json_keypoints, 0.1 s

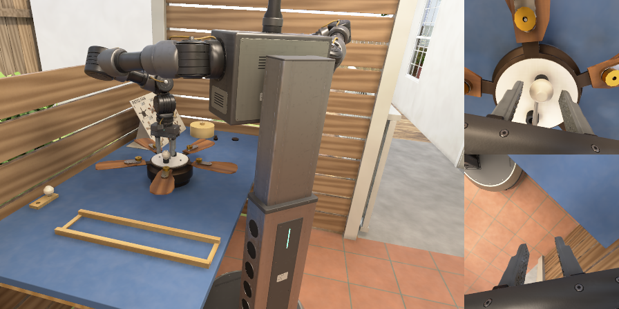R 426 -349 1067, 0 0 -100, 97 24 0, 40. L 366 268 912, 0 0 -100, 65 76 0, 55. Base. Camera -854 598 1436, 81 -43 -39, -45 -89 6
{"right": {"points": [426.1, -349.2, 1186.8, 397.0, -356.4, 1066.8, 455.4, -342.0, 1066.9]}, "left": {"points": [366.1, 268.1, 1032.5, 390.9, 296.5, 912.5, 341.8, 239.8, 912.4]}, "base": [0.0, 0.0, 0.000]}

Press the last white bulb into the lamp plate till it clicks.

{"right": {"points": [425.7, -349.1, 1186.9, 396.7, -356.3, 1066.9, 455.1, -341.9, 1067.0]}, "left": {"points": [367.3, 281.3, 1067.4, 393.4, 311.3, 947.5, 341.7, 251.6, 947.3]}, "base": [-0.1, 0.0, 0.000]}
